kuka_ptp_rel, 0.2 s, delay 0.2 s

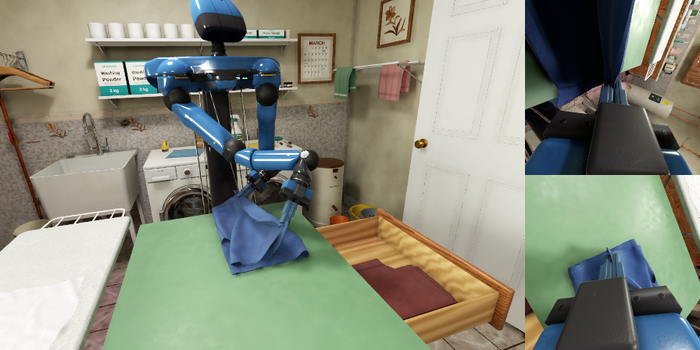R joints -35 50 46 -46 -96 43, 676 4 291, 38 -60 -70, -35 -79 49, 3. L joints -14 -23 129 53 -86 16, 288 -20 231, 2 -83 -56, -9 -56 83, 6. Torso joints 651. Base. Camera 1342 -330 697, -88 35 -32, 38 92 -4

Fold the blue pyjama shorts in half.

R: PTP_REL {A1 -0.27, A2 -0.69, A3 -0.77, A4 0.33, A5 1.90, A6 1.66}
R: GRIP(1.1)
L: PTP_REL {A1 -0.01, A2 -0.03, A3 -0.66, A4 -0.61, A5 0.16, A6 -0.32}
L: GRIP(4.3)
